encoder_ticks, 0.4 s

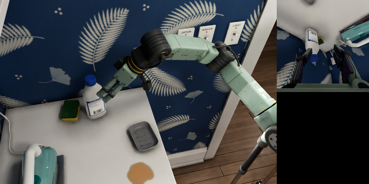R joints 69 108 -60 87 -97 92 -121, 802 -237 233, 57 -21 -80, 56 81 19, 65. Torso joints 608. Camera 835 350 848, -15 -66 -73, -98 22 0
2830,3281,1364,3036,940,3099,670,65,608

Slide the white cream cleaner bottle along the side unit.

2729,3367,1267,2782,882,3116,542,65,608
